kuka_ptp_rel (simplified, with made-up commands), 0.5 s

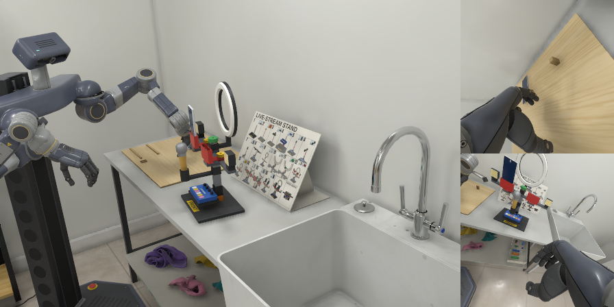R joints 94 82 -51 110 109 -93 -1, 350 -331 272, -7 16 -98, 91 42 0, 40, tips 15 19 125, 21 75 125, 4 74 125, -13 75 121, -28 77 110. L joints 58 99 -114 97 68 -99 100, 395 428 76, -43 16 -89, -35 -94 1, 84, tips 15 3 124, 24 -97 126, 6 -96 125, -10 -40 66, -22 -39 59. Torso joints 520. Base. Camera 1168 -1475 828, -27 90 -36, 96 26 -8

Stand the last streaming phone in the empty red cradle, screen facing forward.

R: PTP_REL {A1 -0.05, A2 0.06, A3 0.02, A4 -0.07, A5 0.03, A6 -0.01, A7 0.02}
L: PTP_REL {A1 8.47, A2 -0.30, A3 2.78, A4 -7.55, A5 2.52, A6 1.15, A7 4.26}
L: GRIP(84.0)
